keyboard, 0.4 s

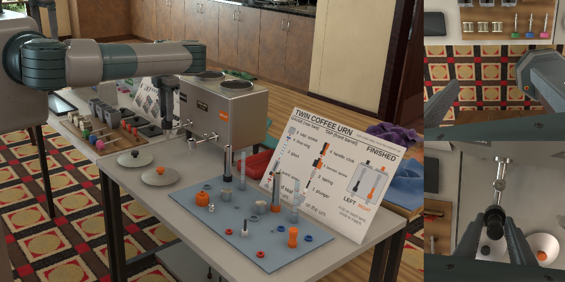R -172 632 1658, 0 100 0, 61 0 -80, 38. L -650 359 1811, 0 100 0, 71 0 -71, 128. Base. Camera 790, 0 41 91, 100 -1 0

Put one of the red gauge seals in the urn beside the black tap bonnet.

R> r53 s1
